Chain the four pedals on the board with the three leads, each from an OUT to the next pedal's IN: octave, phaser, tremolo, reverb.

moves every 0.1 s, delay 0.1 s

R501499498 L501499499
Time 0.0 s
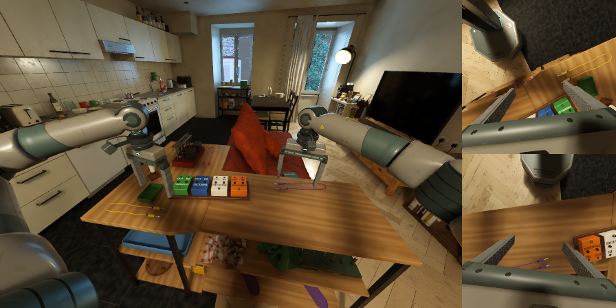C530 R568608376500600500410500543128e606553300 L433602357500600500410500543128e360551318 E525529

B502503497
B506511489
L500499499 B511523478
B517534468
B522542460
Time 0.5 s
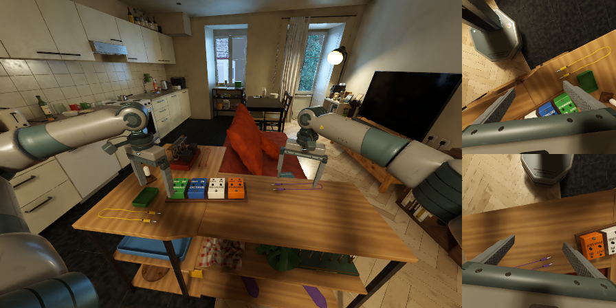C530 R568608377500600500410500544128e604553302 L433601358500600500410500543128e359552319 E525529

B527549453
B529554447
B531556445
B531555445
B530553447
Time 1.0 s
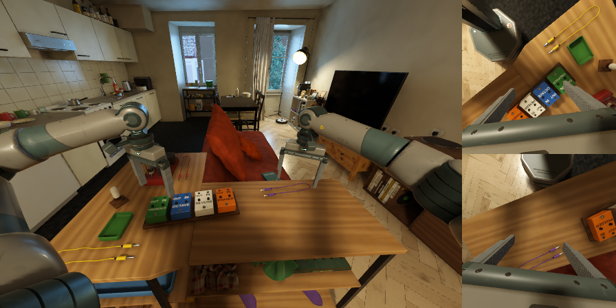C530 R568608376500600500410500543128e606553300 L433602357500600500410500543128e360551318 E525529

B526548451
B522542458
B518534467
B513524477
B506513487
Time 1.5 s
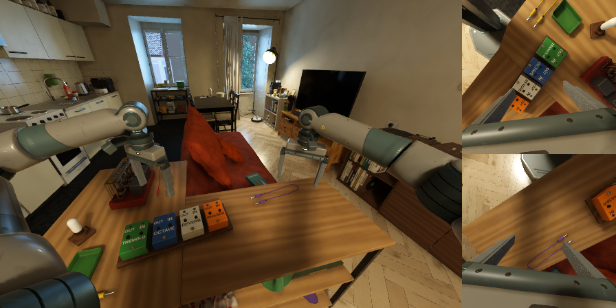C531 R569608375500600500410500544128e607553299 L433602357500600500410500543128e361551317 E525530

hold
hold
hold
hold
L499501502
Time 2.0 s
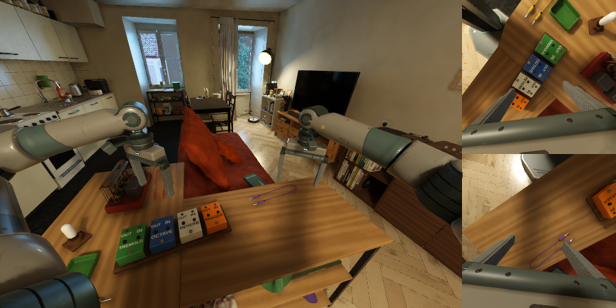C530 R568608376500600500410500543128e606553300 L433601357500600500410500543128e359551318 E525529

hold
hold
hold
L500500502500503500497
L499503507500508499490
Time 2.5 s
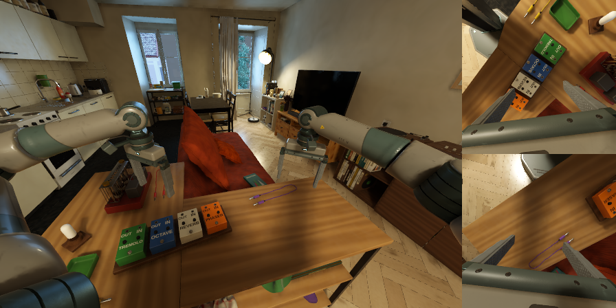C530 R568608376500600500410500543128e606553300 L433602357500600500410500543126e360551318 E525529

R501499499 L497508516500515498500
R502499498 L497511523500521497493
R503498498 L496514528500526497500
R504498497 L496515531501528497492
R504498498 L495516532501530497500
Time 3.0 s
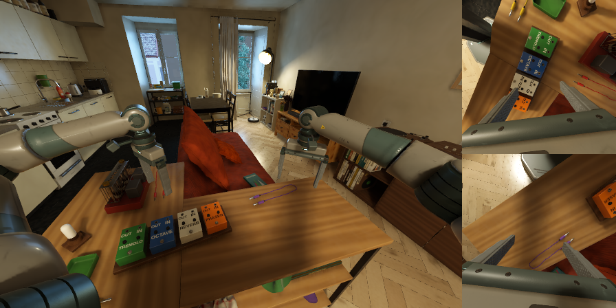C530 R569608376500600500410500544128e606553300 L432606365503600498423503564103e360552318 E525529

R504498498 L495516533501530496492
R503498498 L494516533501531496500
L494516534501531496492
R502499498 L493516534501531496500e511493513
L493517534501531496492
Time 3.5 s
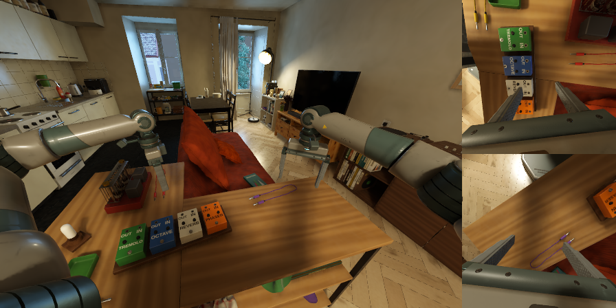C530 R570608375500600500410500544128e607553299 L429613379508600496456507590087e363552322 E525529

L492517534501531496500
L492518534501531496492
L491518534501531496500
L491518534501531497491
L491517534501531496500
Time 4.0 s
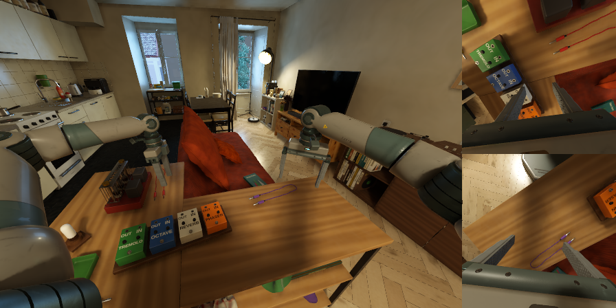C530 R570608375500600500410500543128e607553299 L426620393511599492498508600062e368549328 E525529

L492517534501532496492
L491517534501532496500
L491518534501532496492
L491518534501531496500
L491518533501531496492
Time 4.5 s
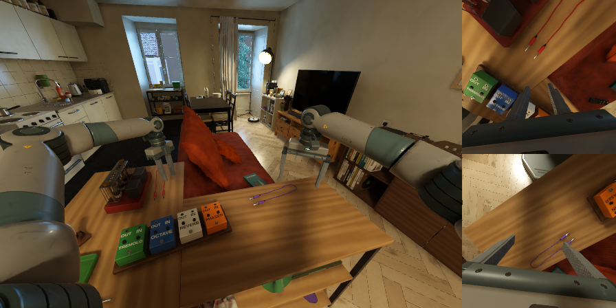C530 R570608375500600500410500543128e607553299 L423627407512598487540508591046e378549337 E525529

L489518531501531497500e538508529
L486519528502530497500
L478521518502528497500
L470525508501526497500
L460528496501524497500
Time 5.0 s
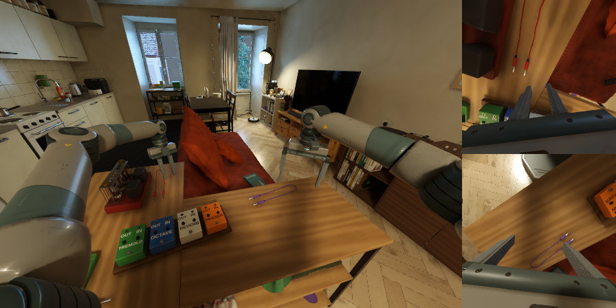C530 R570608375500600500410500544128e607553299 L415637418511598482576504565038e391555348 E525529

L453531488501522497497
R500498498 L450531484501520498497
L452529483500518498500
L461524485500515499500
L471517489500511499500
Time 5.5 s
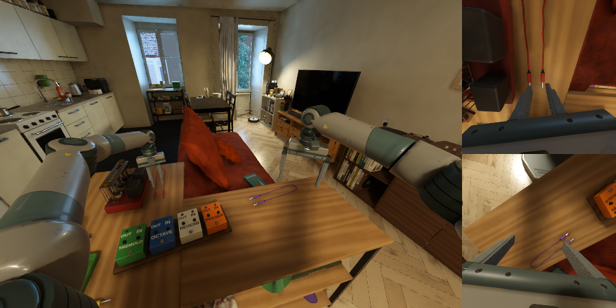C530 R570608375500600500410500543128e607553299 L399648415509597480590501544035e387561345 E525529

L483510493
hold
L497500497
L499498498500501500500
L500498498e505498504
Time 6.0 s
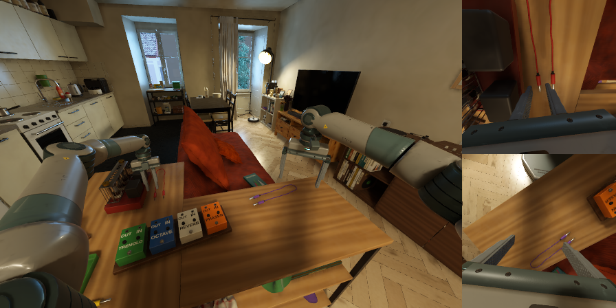C530 R570608375500600500410500543128e607553299 L393652413508597479593500537035e385563344 E525529

Le506498504
hold
hold
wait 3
R501499497 L501498498
R501498496 L501497497
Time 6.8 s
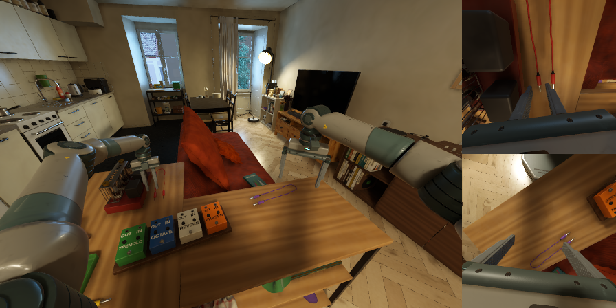C530 R570608375500600500410500543128e607553299 L393652413508597479593500537035e385563344 E525529

hold
L501497497
hold
hold
L500504499501501500500
L500511500
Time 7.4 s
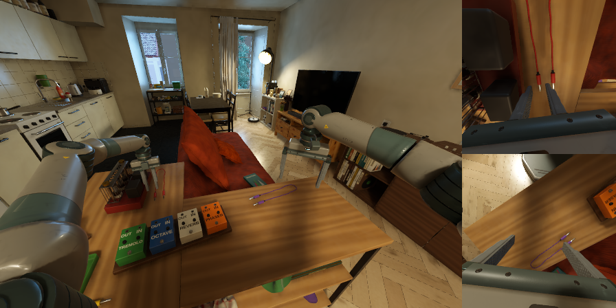C530 R570608375500600500410500543128e608553299 L393652412508597479593500537035e385563344 E525529

L500521501501502500500
L500527502
L500526502
L500522500500501501500
L500515499
